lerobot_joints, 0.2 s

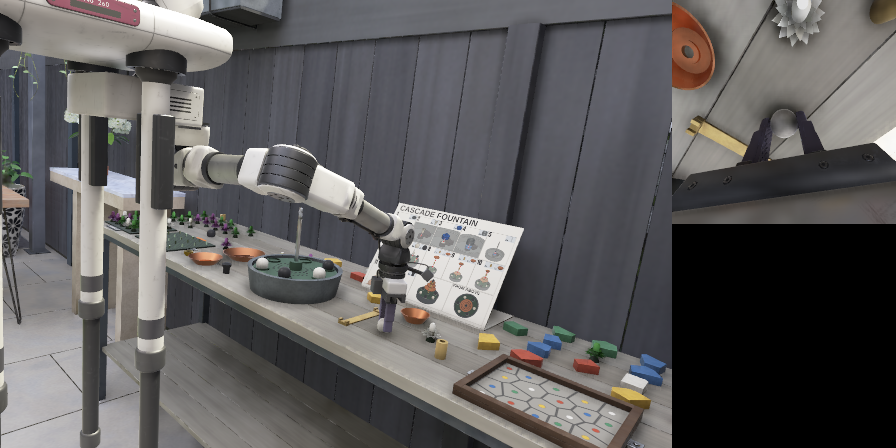R joints 92 97 -111 97 -85 68 41, 600 -375 25, 0 0 -100, -61 -79 -1, 34. Torso joints 688. Base. Camera -300 -1004 446, 73 67 -17, 69 -72 11
{"j1.pos": 91.8, "j2.pos": 96.8, "j3.pos": -110.9, "j4.pos": 97.2, "j5.pos": -85.3, "j6.pos": 68.2, "j7.pos": 40.7, "grip.pos": 31, "t1.pos": 687.8, "forward.pos": 0.0, "left.pos": 0.0, "turn_left.pos": 0.0}

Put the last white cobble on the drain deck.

{"j1.pos": 91.2, "j2.pos": 99.3, "j3.pos": -108.6, "j4.pos": 100.4, "j5.pos": -83.5, "j6.pos": 69.9, "j7.pos": 41.4, "grip.pos": 22, "t1.pos": 687.9, "forward.pos": -0.1, "left.pos": 0.0, "turn_left.pos": 0.0}
